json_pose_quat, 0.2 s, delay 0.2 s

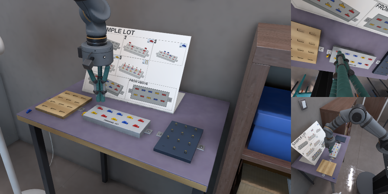R 656 10 62, 1 0 -100, 87 -50 1, 2. Base. Camera 84 -426 441, 81 36 -46, 43 -90 4
{"arm": {"position": [0.656, 0.010, 0.062], "rotation": [0.002, 0.866, 0.499, 0.002], "gripper": 0.002}, "base": [0.000, 0.000, 0.000]}

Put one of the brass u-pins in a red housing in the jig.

{"arm": {"position": [0.650, 0.010, 0.052], "gripper": 0.000}}
